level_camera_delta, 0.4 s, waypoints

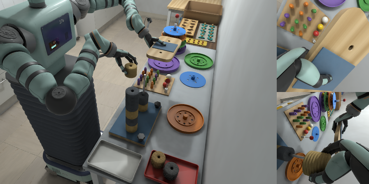R -16 503 716, 53 76 -36, 56 0 83, 48, tips 13 9 105, 18 70 105, 4 70 105. L 157 492 913, 88 0 -47, 0 -100 0, 15, tips 12 -26 104, 17 -53 106, 3 -54 105. Base. Camera 787, 3 67 74, 100 -4 0

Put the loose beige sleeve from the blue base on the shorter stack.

R562483510500500499485t502519497i500488499m500493499 L500499500500500500485t501486495i500511496m500506498 B500500500
